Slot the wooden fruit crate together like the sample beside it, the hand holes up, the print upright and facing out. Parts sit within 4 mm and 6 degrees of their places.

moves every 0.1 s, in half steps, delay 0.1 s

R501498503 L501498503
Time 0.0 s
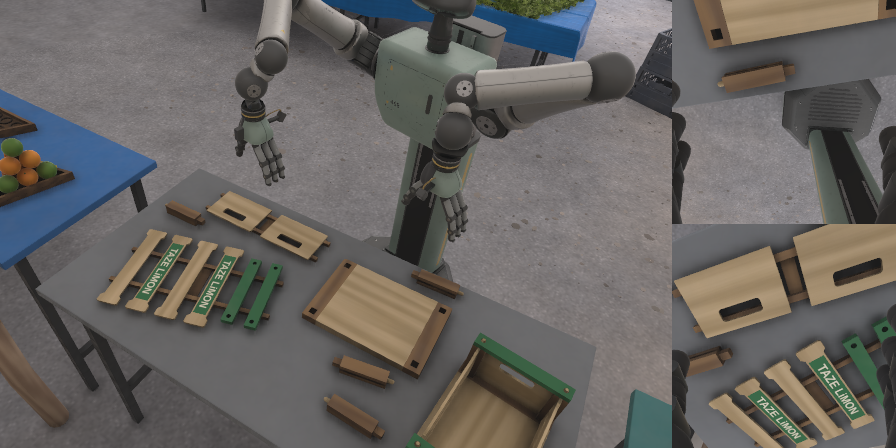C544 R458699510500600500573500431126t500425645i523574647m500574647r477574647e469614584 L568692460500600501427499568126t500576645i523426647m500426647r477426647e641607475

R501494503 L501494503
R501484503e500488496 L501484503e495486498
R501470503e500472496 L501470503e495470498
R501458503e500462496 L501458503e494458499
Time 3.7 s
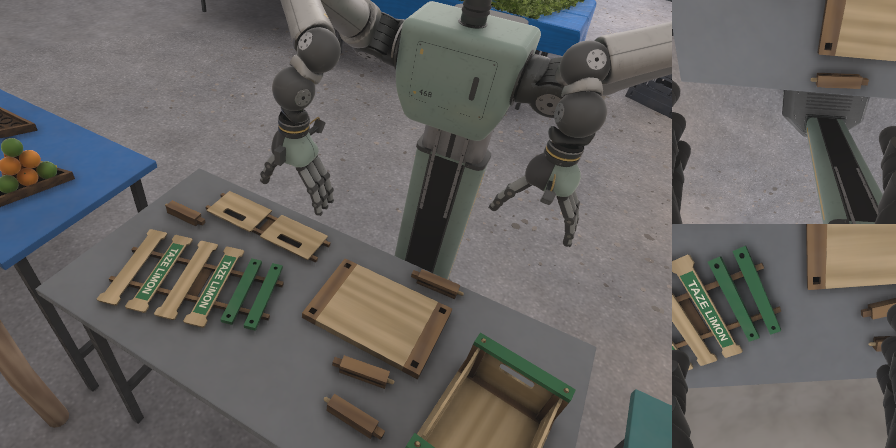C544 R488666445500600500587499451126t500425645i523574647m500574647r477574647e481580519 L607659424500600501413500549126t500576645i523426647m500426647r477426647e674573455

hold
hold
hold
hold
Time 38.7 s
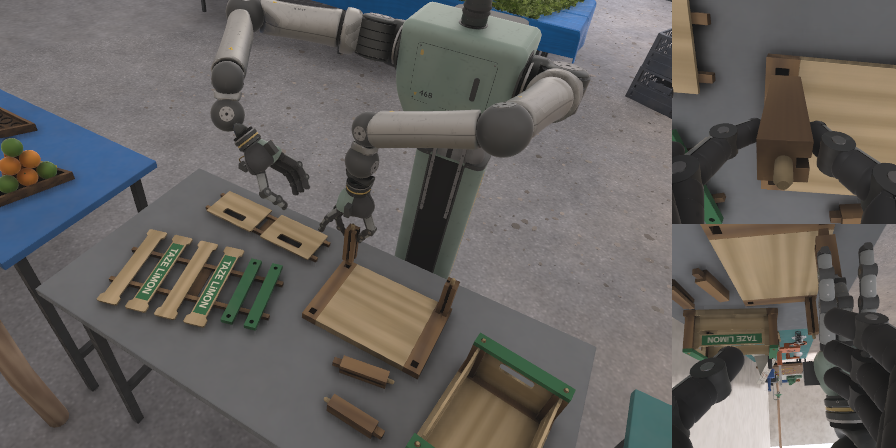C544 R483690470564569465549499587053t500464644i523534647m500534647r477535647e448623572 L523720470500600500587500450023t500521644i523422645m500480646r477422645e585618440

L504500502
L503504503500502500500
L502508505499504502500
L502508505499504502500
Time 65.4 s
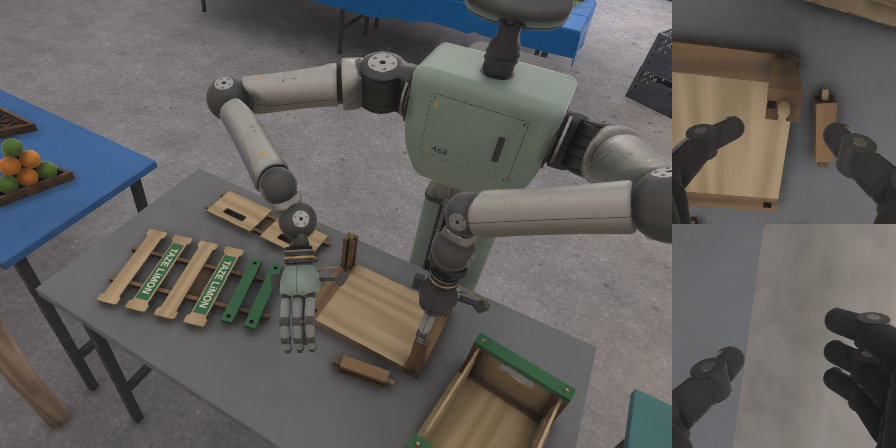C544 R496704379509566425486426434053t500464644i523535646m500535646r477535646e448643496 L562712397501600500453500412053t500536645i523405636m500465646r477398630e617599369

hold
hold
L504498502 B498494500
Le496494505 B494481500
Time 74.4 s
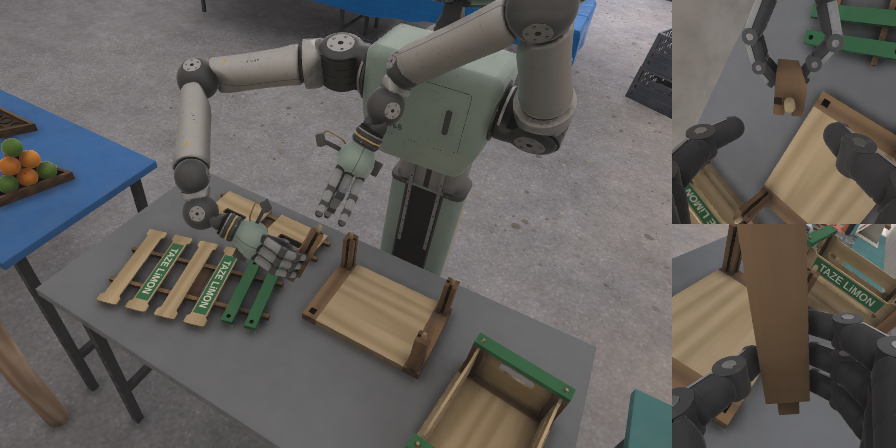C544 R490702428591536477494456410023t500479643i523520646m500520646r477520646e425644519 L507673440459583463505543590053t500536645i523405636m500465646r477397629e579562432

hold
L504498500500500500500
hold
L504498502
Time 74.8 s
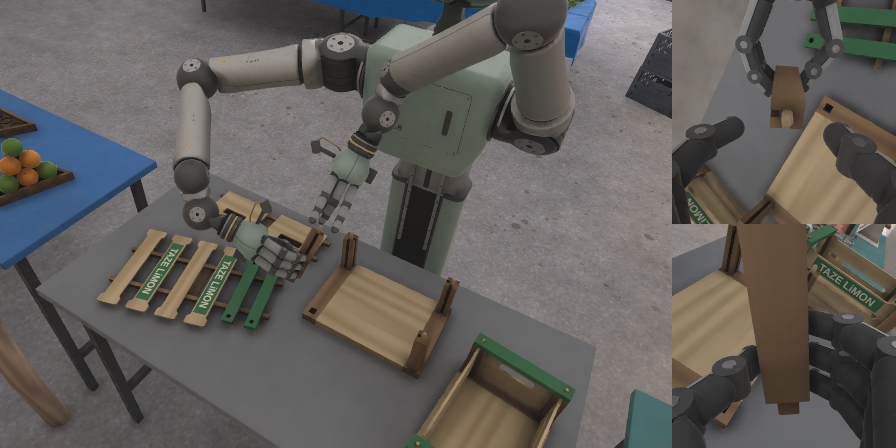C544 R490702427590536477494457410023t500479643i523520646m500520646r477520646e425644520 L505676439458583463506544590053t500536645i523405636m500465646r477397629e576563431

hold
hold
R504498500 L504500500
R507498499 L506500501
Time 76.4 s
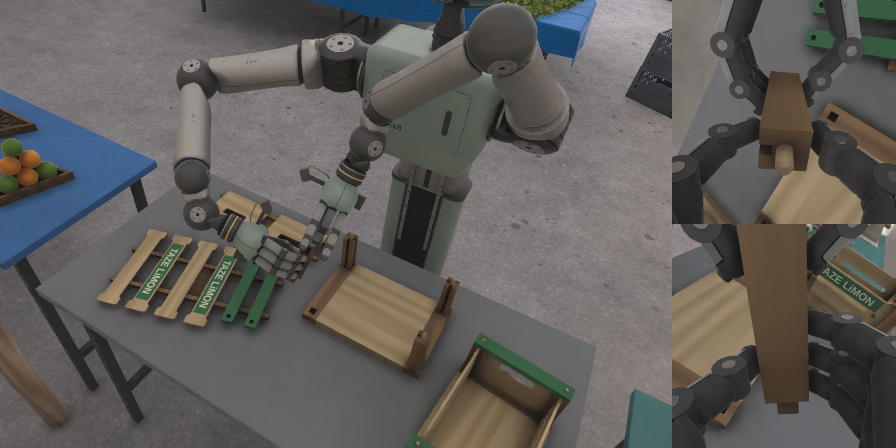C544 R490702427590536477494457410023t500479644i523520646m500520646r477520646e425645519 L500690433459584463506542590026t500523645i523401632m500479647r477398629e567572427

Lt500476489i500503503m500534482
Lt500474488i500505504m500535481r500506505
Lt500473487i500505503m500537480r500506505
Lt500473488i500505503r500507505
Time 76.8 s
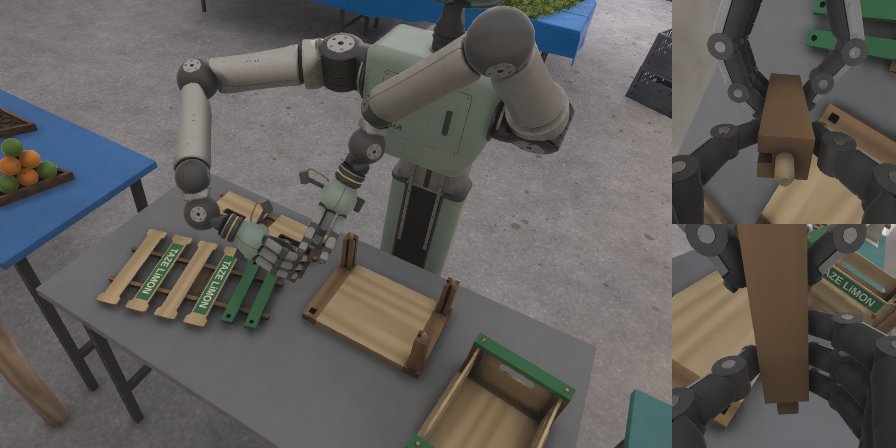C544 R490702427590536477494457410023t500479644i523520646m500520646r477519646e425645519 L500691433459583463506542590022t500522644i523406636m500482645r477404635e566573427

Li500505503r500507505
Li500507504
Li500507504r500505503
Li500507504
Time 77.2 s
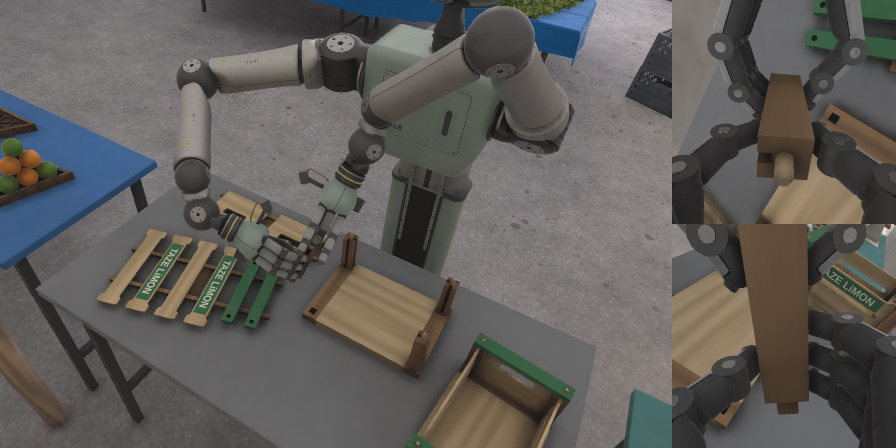C544 R490702427590536477494457410023t500479644i523520646m500520646r477519646e425645519 L500691433459583463506542590022t500521644i523414641m500482645r477411640e566573427

hold
Rt500514495i500492497m500492497r500492497 Li500504502r500503502
R504492502t500501500i500499500m500499500r500499500 L504494502
R504490500t500499500i500501500m500501500r500501500 L504492502
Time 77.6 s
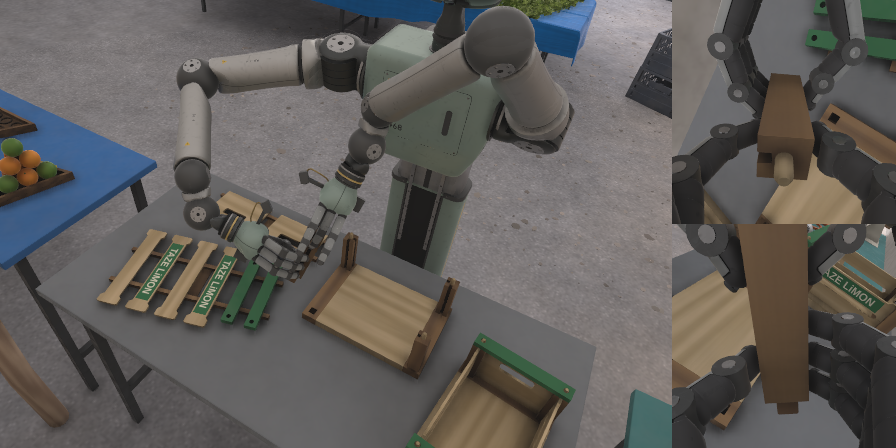C544 R490702427590536477494457410024t500478644i523520646m500520646r477520646e425645519 L500691433459583463506542590022t500521644i523419644m500482645r477415642e566573427

Li500502501r500500499
Rt500500499i500501500m500501500r500501500
R502498501t500499500 L502498501r500501500
Rt500496500i500504500m500504500r500504500 Li500501500r500504502
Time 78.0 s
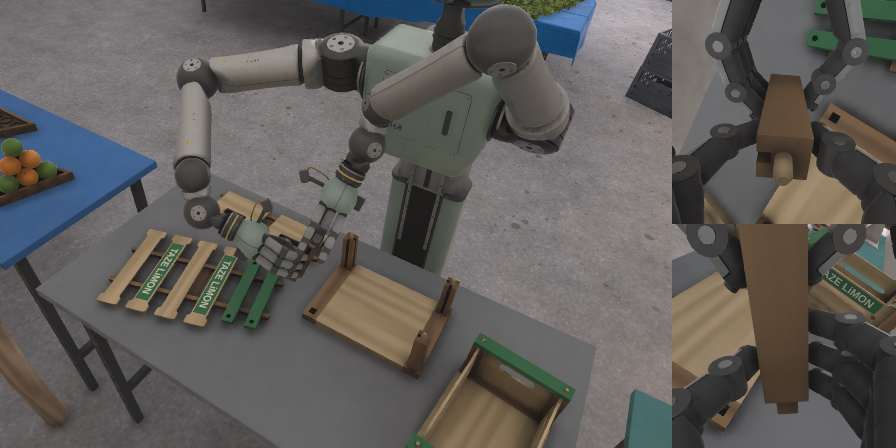C544 R491701427590536477494457410028t500476644i523522646m500522647r477522646e425644519 L500690433459583463506543590022t500521644i523421645m500481645r477416642e567573427

Rt500490501i500509500m500509500r500509500 Lr500506503
R489494506t500487501i500511500m500512500r500512500
R457486513499500502500t500487501i500512500m500512500r500513500
R427484522496498509500t500489500i500511500m500511500r500511500e496466514
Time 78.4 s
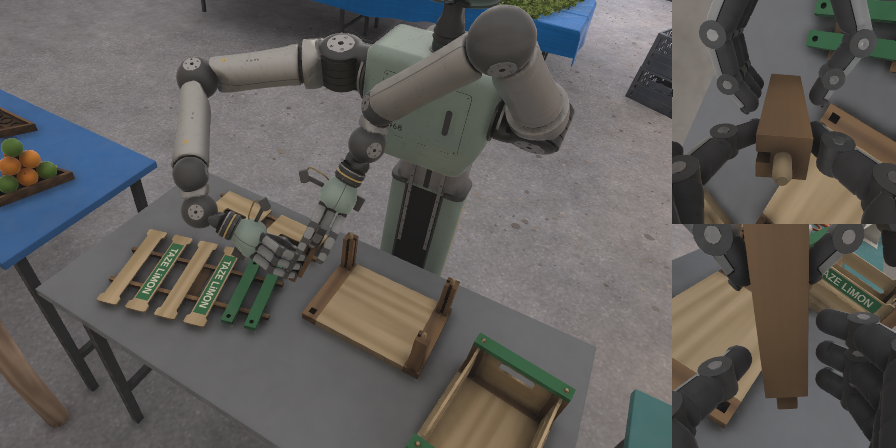C544 R489700427591536477494456410043t500469645i523530647m500529647r477529647e425644520 L500690433459583463506542590022t500521644i523422645m500481645r477421645e567573427

R405492531491494520500e495454511
R395504538487490529500r500504500e494450504 L504508502504494500500
R391518541485486537500 L503526497515482500500
R391526541483482543500 L502540495527468499500
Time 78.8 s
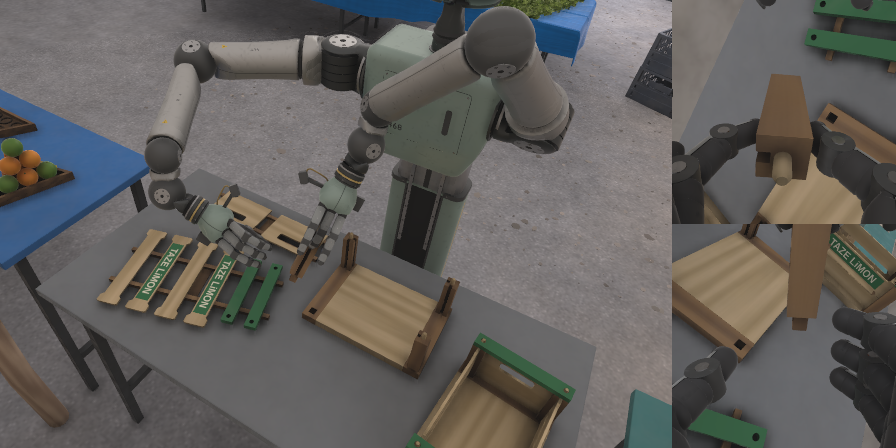C544 R466700435585548478506449414063t500459645i523540647m500540647r477540647e424635524 L500691433460585464502540592022t500521644i523422645m500481645r477422645e566573426

R396530541484478545500 L502542495532458497500
R394532544485474548500 L502538496534454498500
R396532545484470550500e502460486 L503534497533452495500
R394532544486468551500 L503534497532450493500
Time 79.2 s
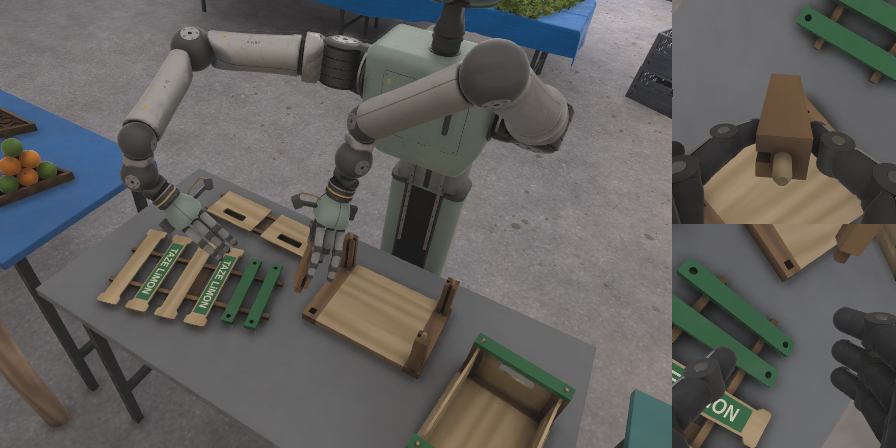C544 R442707444568571482537446424064t500458645i523540647m500540647r477540647e424627523 L500701432472592475473518595022t500521644i523422645m500481645r477422645e565581418

R394532544489466552500e503480488 L502532496530448492500
R394532544492464551500e502490490 L502534496528448491500e491544476
R394532544496464549500 L502534496526448490500
R395532543496464547500 L502536496524450487500
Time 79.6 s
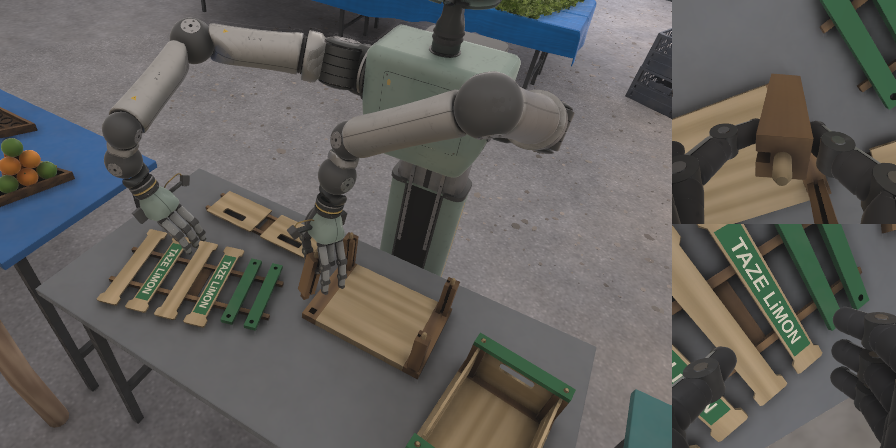C544 R418715453542590489572460443064t500458645i523540647m500540647r477540647e425622522 L500708432486598487438501579022t500521644i523422645m500481645r477422645e564591412

R395536543500464544500e500506491 L503540497520452485500
R398534542502468540500e498522495 L503538497517460488500
R408532539504472535500e498522495 L503536499510472492500
R418530535505476528500e499522488 L503528499504486495500
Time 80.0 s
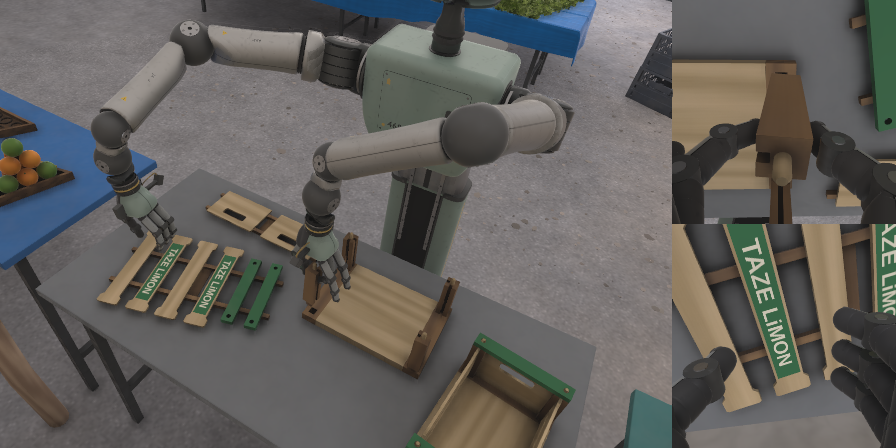C544 R395723463515599496592485463064t500458645i523540647m500540647r477540647e425623522 L501717431498600499416499554022t500521644i523422645m500481645r477422645e561601408

R432528529504480521500e498522484 L504512502501494498500
R451528522504488515500e496522485
R472532514502494510500e498526486
R490528507502496505500e499524487
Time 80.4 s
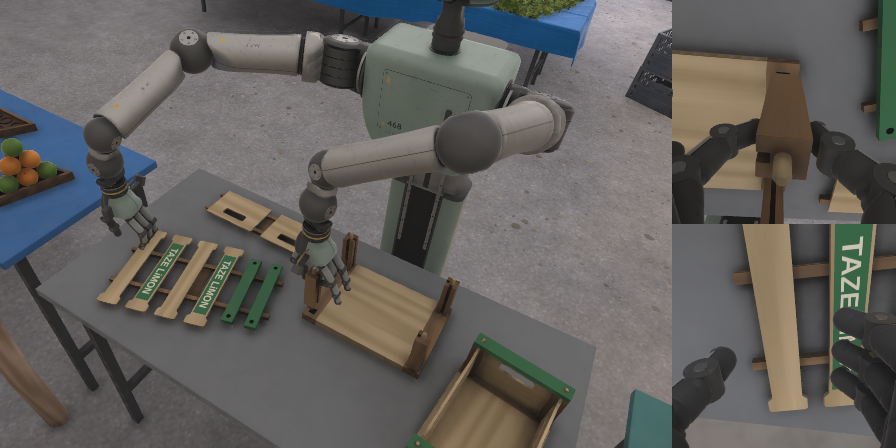C544 R380730468502600500597498475064t500458645i523540647m500540647r477540647e424627520 L501720432500600500413500550022t500521644i523422645m500481645r477422645e559605407

R499512502
R503500499499500502500
hold
hold
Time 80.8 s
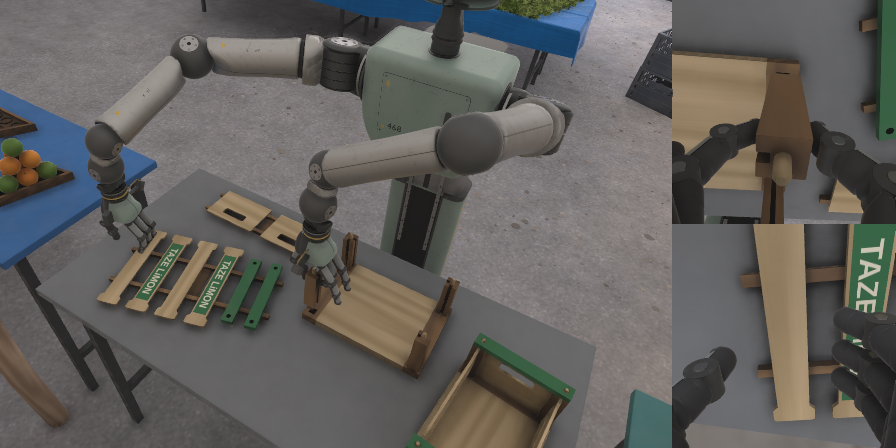C544 R379733468500600500597500476064t500458645i523540647m500540647r477540647e424630520 L501720431500600500414500550022t500521644i523422645m500481645r477422645e560605407

hold
hold
R504496502
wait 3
L502500501
L504504502
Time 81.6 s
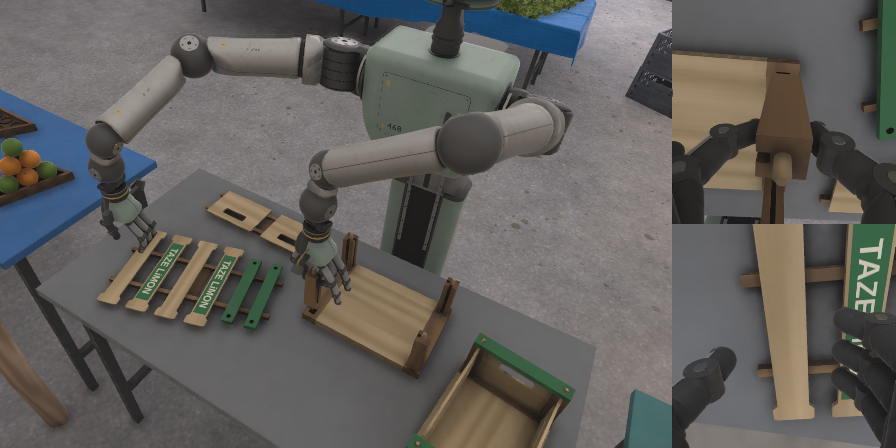C544 R379733468500600500597500476064t500458645i523540647m500540647r477540647e424630520 L501720431500600500414500550022t500521644i523422645m500481645r477422645e560605407

L505508502498500499500
L505508502
L504506502
L504508502501500498500
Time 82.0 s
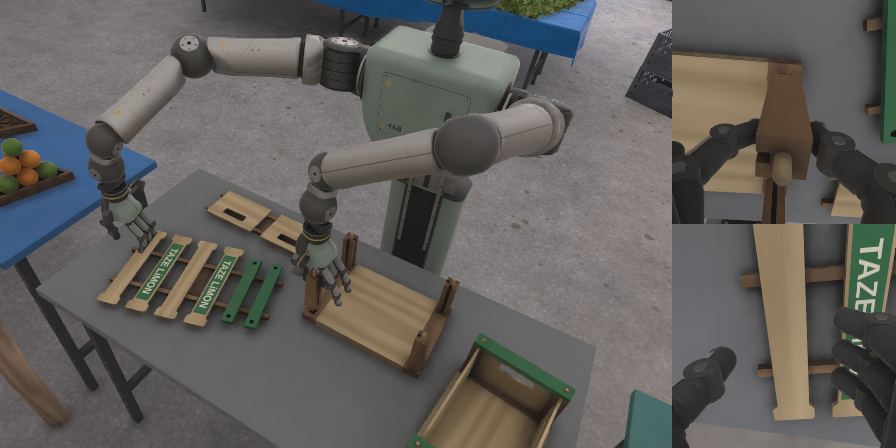C544 R379733468500600500597500476064t500458645i523540647m500540647r477540647e424630520 L501722432500600499414501550022t500521644i523422645m500481645r477422645e559606408

L505508502
L504510502
L504510502
L504510502
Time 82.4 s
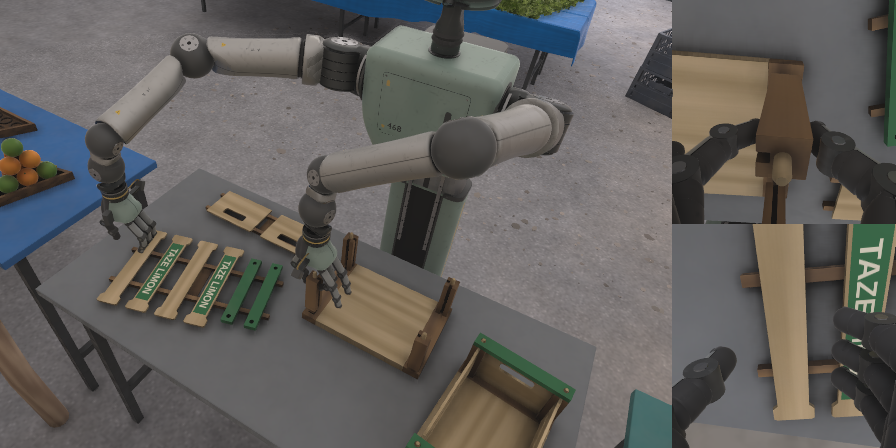C544 R379733468500600500597500476064t500458645i523540647m500540647r477540647e424630520 L501724432501600500414501550022t500521644i523422645m500481645r477422645e558608408

L504508502
L502508501
L502510501
L504510502
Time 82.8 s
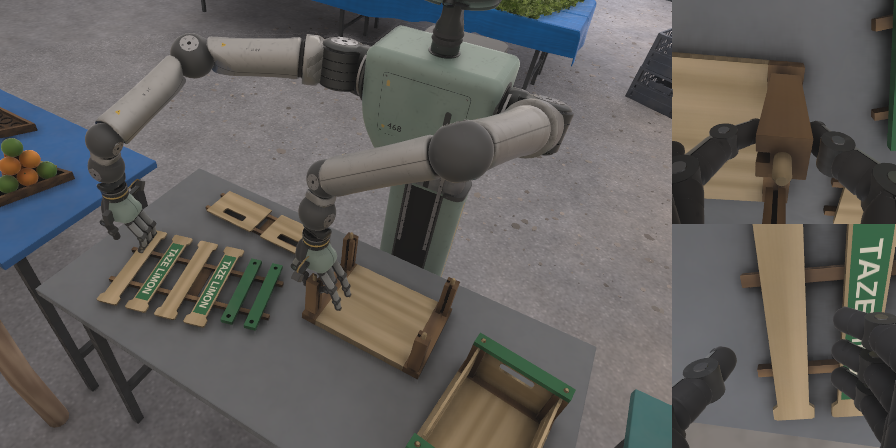C544 R379733468500600500597500476064t500458645i523540647m500540647r477540647e424630520 L501726432501600499414501550022t500521644i523422645m500481645r477422645e557609408

L504510502
L502508501
L503508499
L503510499
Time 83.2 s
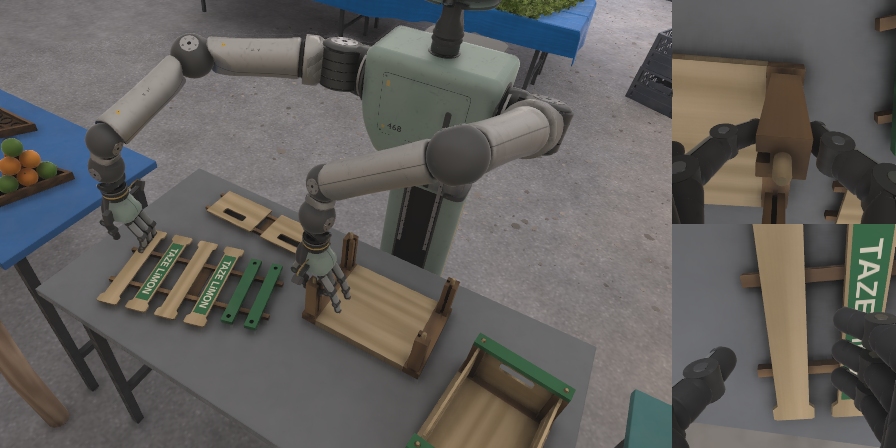C544 R379733468500600500597500476064t500458645i523540647m500540647r477540647e424630520 L501729432501600500414501550022t500521644i523422645m500481645r477422645e557611408

L504510502
L502498501
L504498500
hold
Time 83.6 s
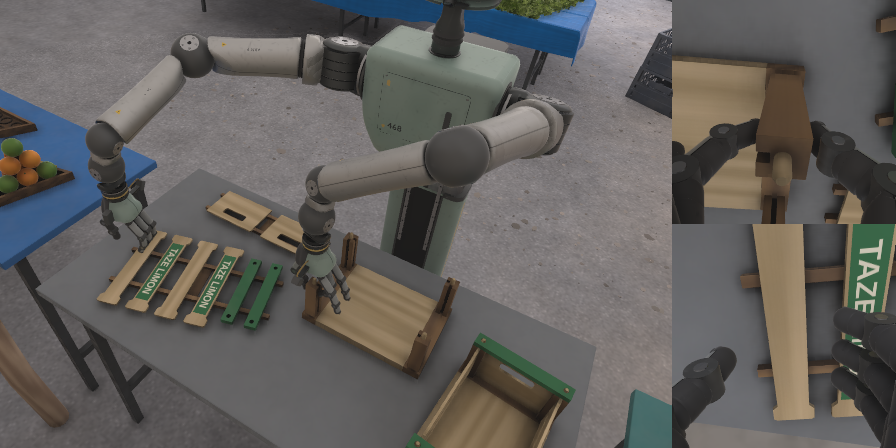C544 R380733469500600500597500476064t500458645i523540647m500540647r477540647e424630520 L501730432501600499414501550022t500521644i523422645m500481645r477422645e556612408

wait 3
Lt500475489m500535481
Lt500488496m500518493
Lt500501500m500501500
Lm500500501
Lm500499500
Lt500500499
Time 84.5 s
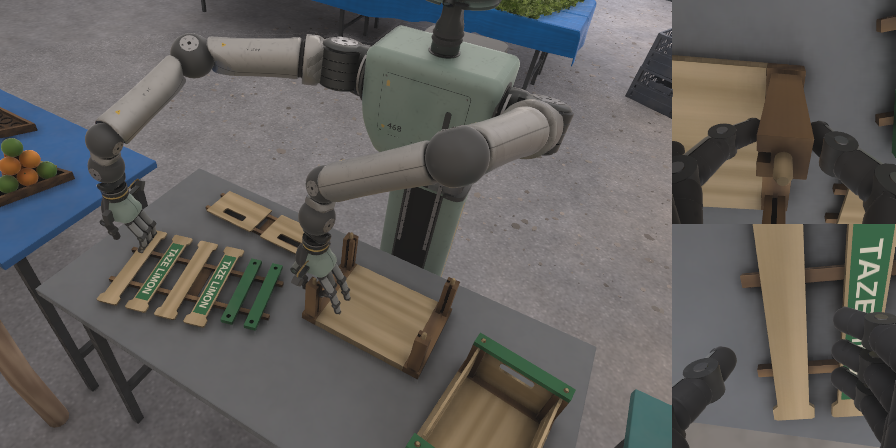C544 R379733468500600500597500476064t500458645i523540647m500540647r477540647e424630520 L501730432501600500414501550026t500523644i523422645m500479646r477422645e556612408

Lt500501500m500500499
Lt500505500i500497499m500496500r500497499
Lt500511500i500487493m500490500r500487493
Lt500514501i500486492m500487501r500485491
Lt500509501i500487492r500487491
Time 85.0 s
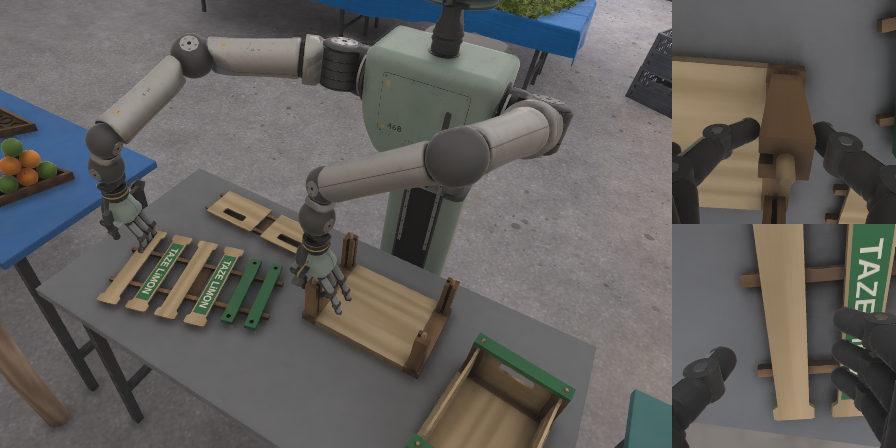C544 R379733468500600500597500476064t500458645i523540647m500540647r477540647e424630520 L501730432501600500414501550035t500527644i523418643m500475646r477418643e556612408

Li500488491r500487491
Li500490492m500498500
L504488502i500493494r500494495
L504470502i500496497r500498498
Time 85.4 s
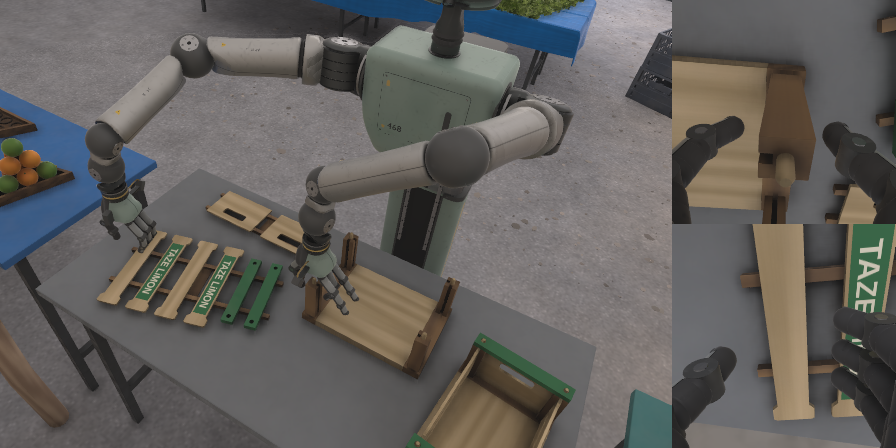C544 R379733468500600500597500476064t500458645i523540647m500540647r477540647e424630520 L501730432501600500414501550053t500536645i523402632m500465646r477400632e556612408

L502452501r500497497
L501440503
L503436503
L502438501
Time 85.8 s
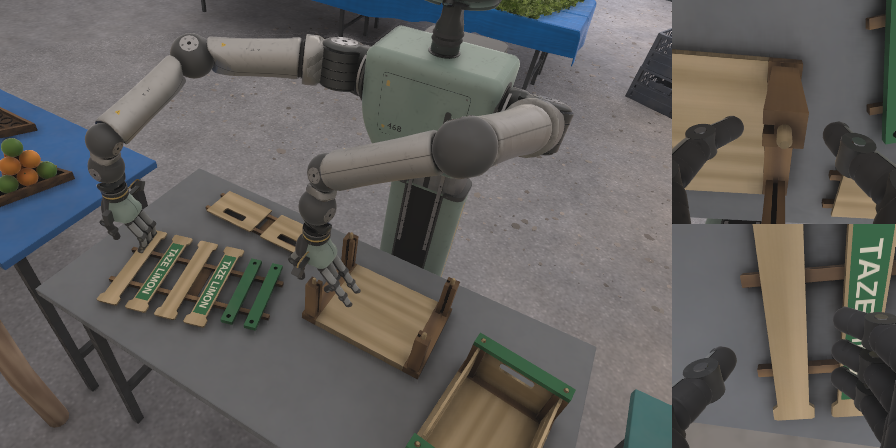C544 R379733468500600500597500476064t500458645i523540647m500540647r477540647e424630520 L501721432501600499414501550053t500536645i523397629m500465646r477400632e559606408

L502454501
L504478502
hold
hold
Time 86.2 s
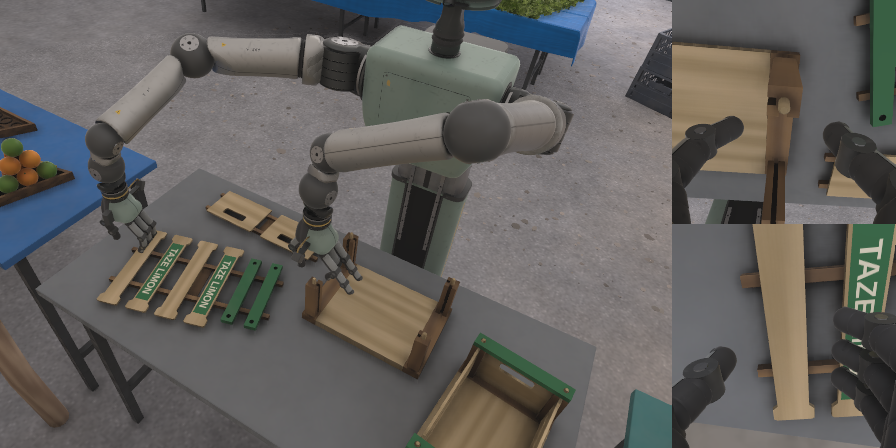C544 R379733468500600500597500476064t500458645i523540647m500540647r477540647e424630520 L501712432501600499414501550053t500536645i523398629m500465646r477400632e561600408

Lt500501500
Lt500507502i500504504m500493502r500501501
Lt500520503i500514510m500482503r500510507
Lt500530502i500520513m500469501r500520512
Lt500533498i500521512m500470498r500519511
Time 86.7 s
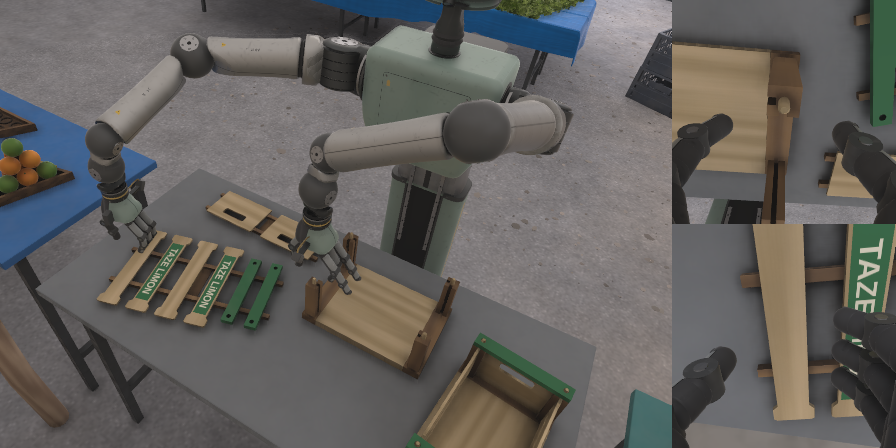C544 R379733468500600500597500476064t500458645i523540647m500540647r477540647e424630520 L501712432501600499414501550077t500547648i523406636m500453649r477407637e561600408

Lt500522497i500516508m500480497r500516508
Lt500512497m500490498r500509504
Lt500506498
Lt500503499
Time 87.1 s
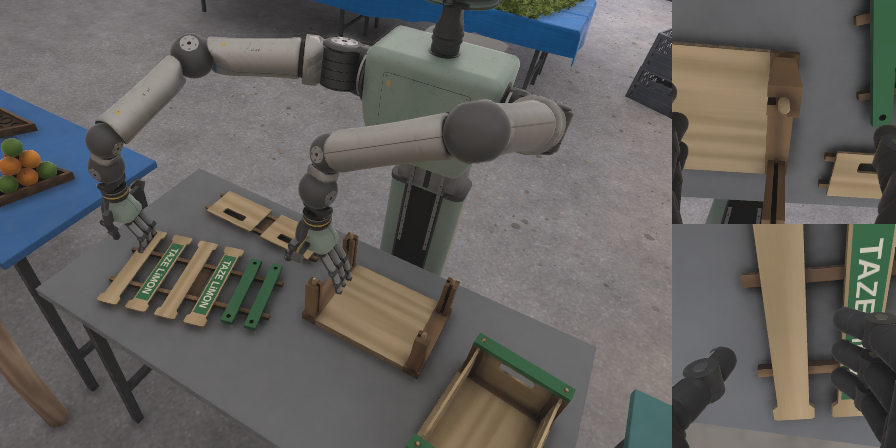C544 R379733468500600500597500476064t500458645i523540647m500540647r477540647e424630520 L501712432501600499414501550126t500573646i523425646m500427647r477425646e561600408

R503504499t500502500i500498500m500498500r500498500 Lt500502499
R503530493t500506500i500494500m500494500r500494500
R504554486t500509500i500491500m500491500r500491500e505538465
R505564489t500511500i500489500m500489500r500489500e506546468
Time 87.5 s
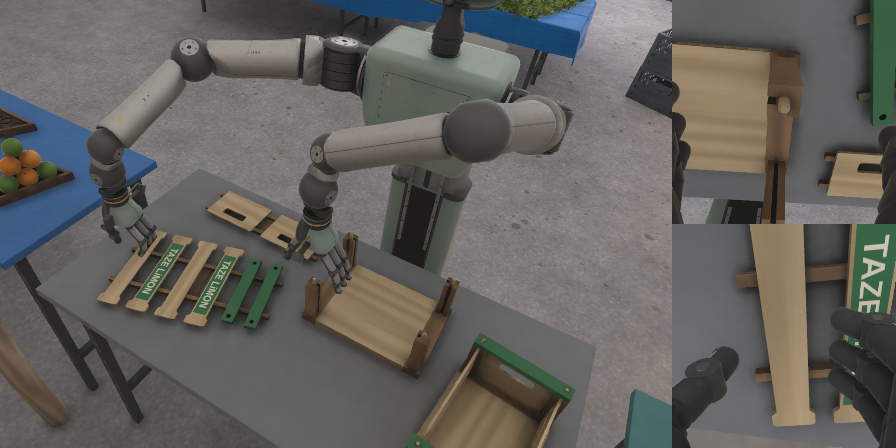C544 R380737467500600500597500476058t500461645i523537647m500537647r477537647e425631518 L501712432501600499414501550126t500575645i523426646m500426647r477426647e561600408

R504560495t500512500i500489500m500489500r500489500
R503550499t500512500i500489500m500489500r500489500
R502536501t500504499i500498499m500497499r500497499
R504518502t500512496i500493498m500493498r500493498
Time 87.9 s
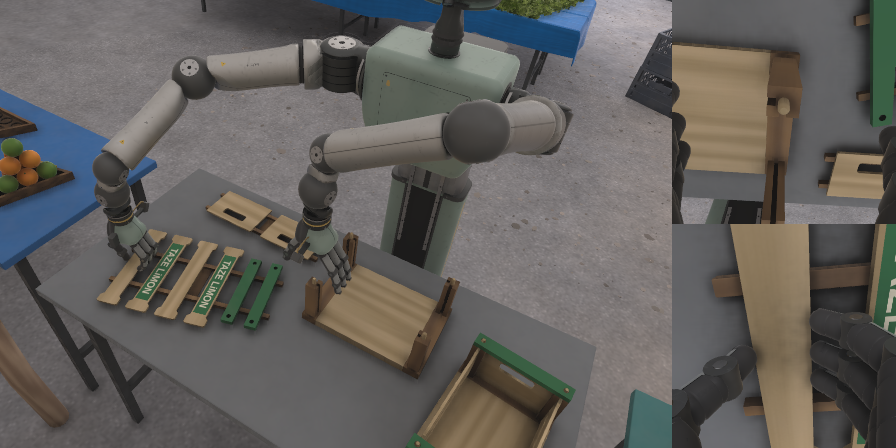C544 R380750466500600500597500476034t500473645i523525647m500525647r477525647e425640513 L501712432501600499414501550126t500576645i523426646m500426647r477426647e561600408

R504512502500498500500t500507498i500496499m500496499r500495499
Rt500505500i500497500m500497500r500496500
hold
hold
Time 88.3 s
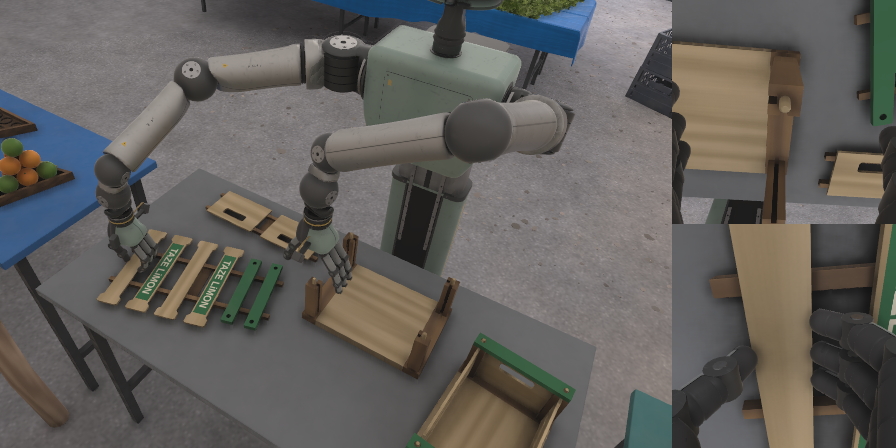C544 R379750466500600500597500476036t500472644i523526646m500526646r477526647e426641512 L501712432501600499414501550126t500576645i523426646m500426647r477426647e561600408

hold
Rt500508498i500496499m500495499
Rt500509498i500495499r500495499
Rt500510498 L507490499t500498500i500503500m500502500r500502500
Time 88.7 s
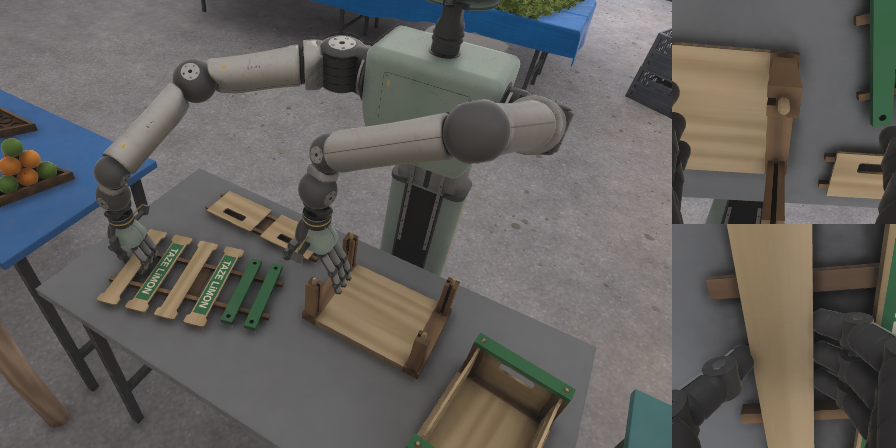C544 R379752466500600500597500476037t500471645i523526646m500526647r477526647e426641512 L501712432501600499414501550126t500576645i523426646m500426647r477426647e561600408

R504498502t500511497i500494499m500494499r500494499 L524466487502500505500t500494500i500506500m500506500r500506500
R503490499 L545440474506500511500t500491500i500508500m500509500r500508500
R505462498500498500500t500512497i500493499m500493499r500493499 L561420462510500518500t500490500i500509500m500510500r500510500
R515436496498494499500t500513496r500492498 L569410459511498520500t500490500i500510500m500510500r500510500
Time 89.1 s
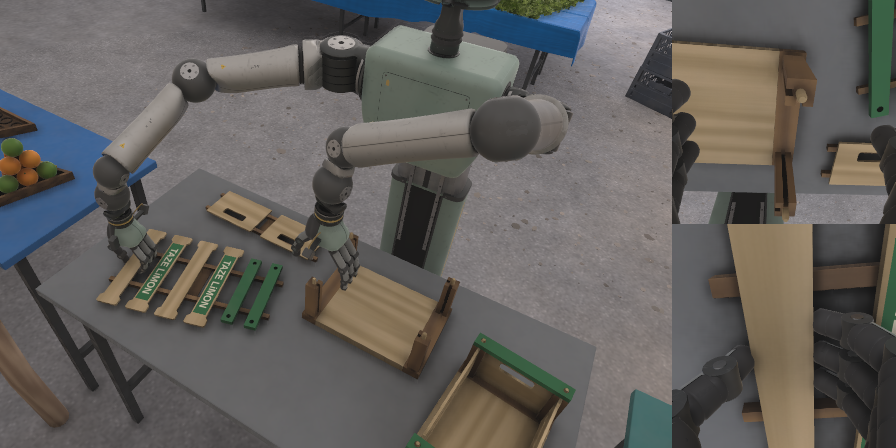C544 R379751466500600500597500476037t500472645i523526647m500526647r477526647e426641512 L505705429497600501414497550120t500570645i523432647m500432647r477432647e570596404

R543426487494478493500 L570408462511498520500t500492500i500511500m500510500r500510500e641462465
R574430477491462487500t500515496i500492498m500492498 L564414465511500518500t500494500i500511500m500510500r500510500e635472478
R596444467488450483500 L555430470509500515500t500494500i500511500m500510500r500511500
R608456461483442484500t500516495i500491497m500491497r500491497 L543448473507500510500t500494500i500511500m500510500r500511500
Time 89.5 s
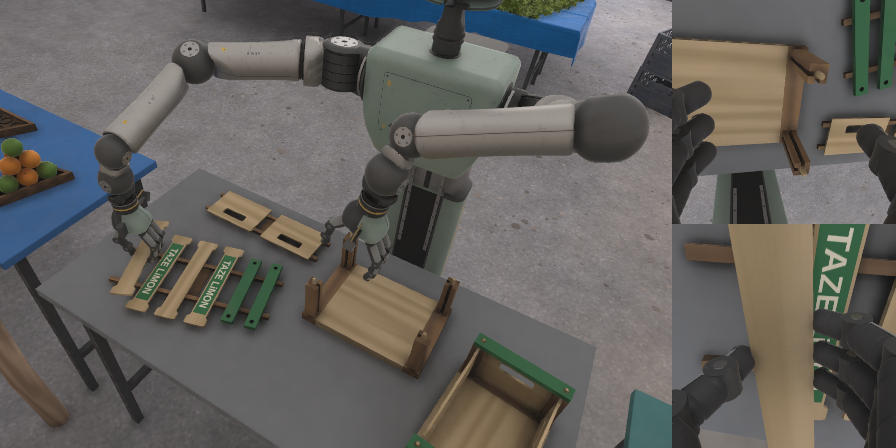C544 R391736461507600495600493497036t500472645i523526647m500526647r477526647e424633519 L520684420481598510415478548095t500559646i523447647m500447647r477446647e601588396

R605464462480442482500t500517495m500490497r500490497 L520486485505500504500t500493500i500511500m500510500r500511500
R600468464477442483500t500518494i500490497e499484517 L501516498t500492500i500511500m500511500r500511500
R595470464474440484500e500488511 L497520503t500491500i500511500m500511500r500511500
R593468465472442485500t500520493m500490497r500489497 Lt500490500i500512500m500511500r500512500
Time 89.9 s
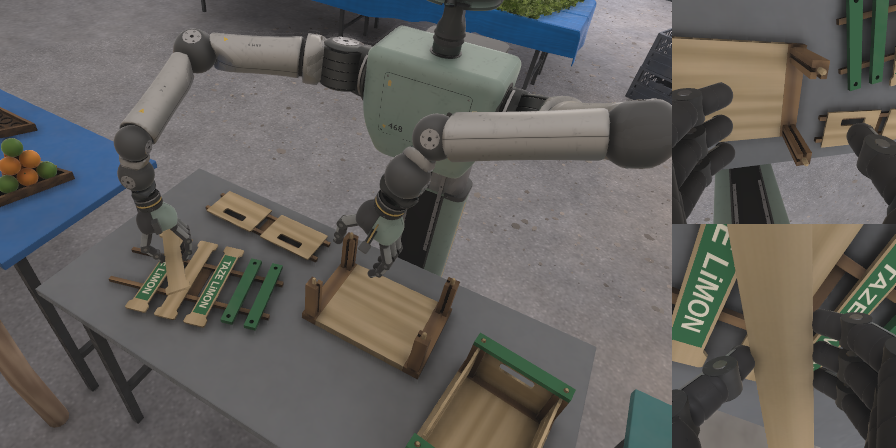C544 R413728452522597487589485543036t500472645i523525646m500525647r477525647e424630525 L524682418477597513416474548075t500552646i523460647m500459647r477460647e612588394

R591470469470444489500 L504500502t500490500i500512500m500511500r500512500
R591470469467444490500t500521493i500489497m500489497 Lt500490500i500512500m500512500r500512500
R588470470465444491500t500522493i500488497m500488497r500488497 Lt500491499i500505499m500506499r500506499
R586472471462446492500 Lt500490499i500504499m500506499r500505499
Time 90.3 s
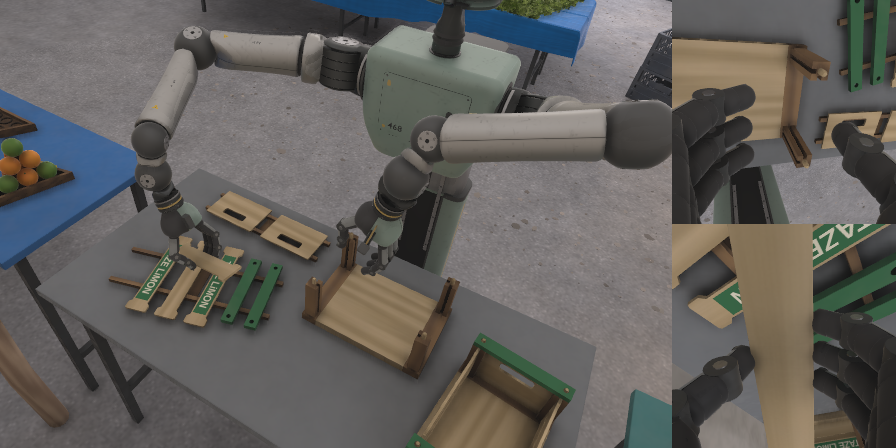C544 R433722445538590478562493579035t500472645i523525646m500525647r477525647e424629529 L524683418477597513416474548051t500541646i523474647m500472647r477474647e611589394

R584474470461448493500t500524492m500487497r500487497 Lt500489500i500502500
R583474472459450493500 Lt500488500m500503500r500502500
R584472470457452494500t500525491i500486497m500486496r500486496e498500499 Lt500497499i500502500m500502500r500502500
R587472469455454497500 Lt500488497i500508499m500507499r500507499
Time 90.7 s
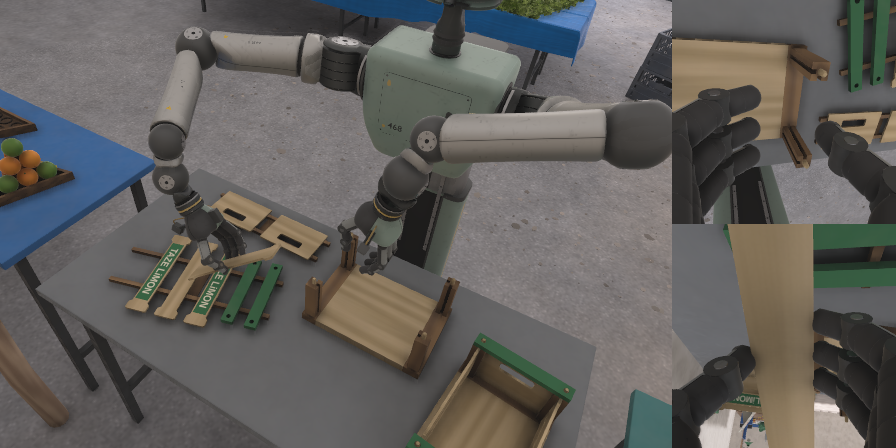C544 R451716438552580471527517595035t500473645i523525646m500525647r477525647e424630531 L523683418478597513416474548035t500529645i523476647m500477646r477477646e611589394

R588472470452456498500t500526490i500485496m500485495r500485495 Lt500497500i500501500m500501500r500500501
R588472470450456499500 Lt500495499i500501500m500502500r500501500
R589470468450458499500t500528489m500484495r500484495 Lt500500501i500497501m500497501r500497501
R592470467447462500500 Lr500498500
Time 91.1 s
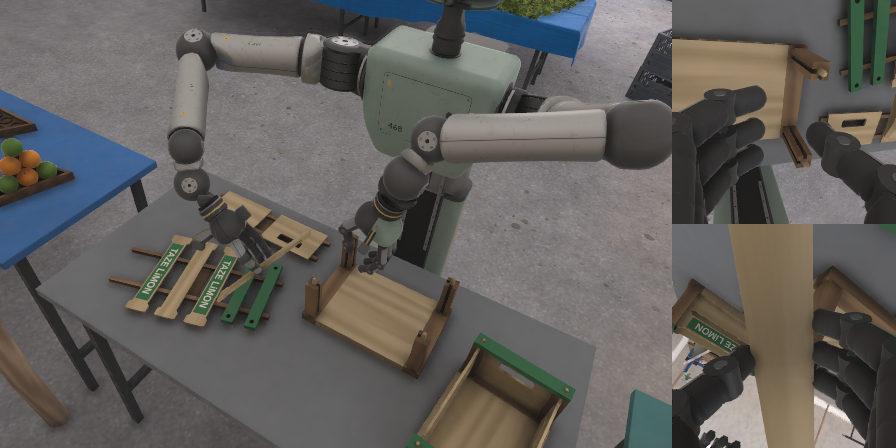C544 R470710431564568464495551586035t500472645i523525647m500525647r477525647e424631530 L523683418478597513416474548027t500524644i523479646m500479646r477479646e611589394

R597470465445464501500e500510476 Lt500501501i500498500m500498500
R602468465445466501500i500484495e500510467
R602468463448470503500e501516459
R597470465450476504500e502516457
